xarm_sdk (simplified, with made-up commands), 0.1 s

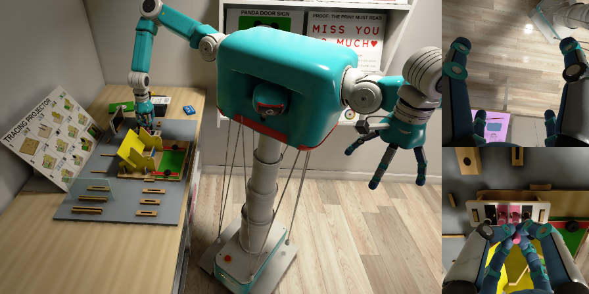R 217 -523 141, 1 2 -100, 16 99 2, 5, tips 0 -9 123, 10 0 122, 0 9 123, -8 0 123. L 265 390 464, 0 0 -100, 0 -100 0, 126, tips 0 73 123, 73 0 123, 0 -73 123, -73 0 123. Base. Camera 829 377 862, -61 -47 -63, -62 78 2
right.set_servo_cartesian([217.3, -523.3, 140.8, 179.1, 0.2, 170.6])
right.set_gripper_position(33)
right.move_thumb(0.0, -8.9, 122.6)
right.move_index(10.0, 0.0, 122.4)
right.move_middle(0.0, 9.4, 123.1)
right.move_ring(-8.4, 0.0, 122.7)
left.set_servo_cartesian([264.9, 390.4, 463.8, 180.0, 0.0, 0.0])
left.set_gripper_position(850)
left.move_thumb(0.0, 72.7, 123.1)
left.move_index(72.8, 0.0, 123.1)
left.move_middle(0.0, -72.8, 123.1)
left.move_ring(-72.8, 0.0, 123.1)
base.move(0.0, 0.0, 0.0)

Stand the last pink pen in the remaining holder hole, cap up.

right.set_servo_cartesian([217.7, -523.7, 135.4, 179.1, 0.2, 170.6])
right.set_gripper_position(0)
right.move_thumb(0.0, 1.9, 116.6)
right.move_index(-4.9, 0.0, 113.3)
right.move_middle(0.0, -8.6, 112.2)
right.move_ring(7.4, 0.0, 113.2)
base.move(0.0, -0.1, 0.0)
